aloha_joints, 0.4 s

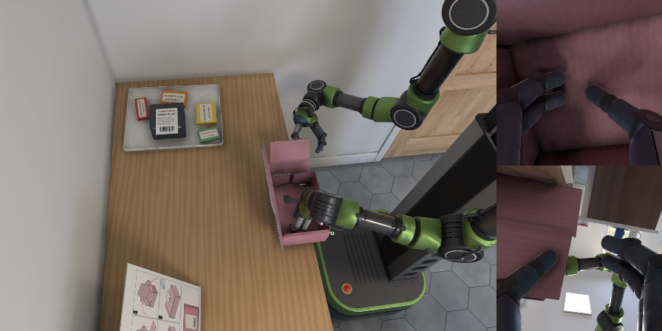R joints 45 -7 79 89 -96 143, 369 -214 81, 1 98 -19, -96 -4 -26, 47, tips 0 -33 146, 12 31 146, -12 31 147. L joints -22 -1 97 35 -81 90, 459 18 18, 23 1 -97, -26 -96 -7, 20, tips 0 15 142, 12 -23 147, -12 -21 144. Torso joints 722. Base. Camera 720 469 1123, -10 -52 -85, -99 13 4
[-0.377, -0.025, 1.685, 0.611, -1.409, 1.572, 0.16, 0.000, 0.015, 0.142, 0.012, -0.023, 0.147, -0.012, -0.021, 0.144, 0.777, -0.118, 1.375, 1.560, -1.671, 2.500, 0.37, 0.000, -0.033, 0.146, 0.012, 0.031, 0.146, -0.012, 0.031, 0.147, 0.722, 0.000, 0.000, 0.000]

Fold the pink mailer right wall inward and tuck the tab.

[-0.375, -0.029, 1.658, 0.623, -1.385, 1.553, 0.23, 0.000, 0.023, 0.145, 0.012, -0.022, 0.147, -0.012, -0.022, 0.147, 0.538, -0.102, 1.632, 1.397, -1.682, 2.508, 0.37, 0.000, -0.032, 0.146, 0.012, 0.031, 0.146, -0.012, 0.031, 0.146, 0.721, 0.000, 0.000, 0.000]
